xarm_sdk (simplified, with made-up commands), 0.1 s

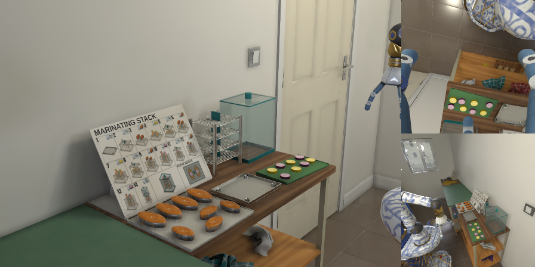R 347 -76 279, 0 0 -100, 0 100 0, 142, tips 0 -82 147, 71 41 147, -71 41 147. Base. Camera -659 1298 704, 82 -49 -30, -52 -85 -1
arm.set_servo_cartesian([347.2, -76.1, 278.9, 180.0, 0.0, -180.0])
arm.set_gripper_position(850)
arm.move_thumb(0.0, -81.8, 146.7)
arm.move_index(70.7, 40.8, 146.8)
arm.move_middle(-70.7, 40.8, 146.8)
base.move(0.0, 0.0, 0.0)

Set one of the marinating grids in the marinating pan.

arm.set_servo_cartesian([347.0, -76.2, 278.8, 180.0, 0.0, -180.0])
base.move(1.1, 1.1, 0.1)
